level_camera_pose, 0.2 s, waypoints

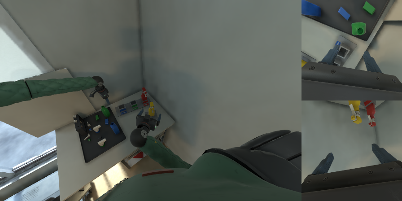R 4 552 370, 28 36 89, -95 0 30, 110. L -399 681 600, 0 100 1, -69 -1 72, 70. Base. Camera 901, 0 75 66, 100 0 0
R501638343528536589405500530110 L400670400500600501431499572070 B500500500

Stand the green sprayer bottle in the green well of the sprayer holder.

L391675396500600500417500556070
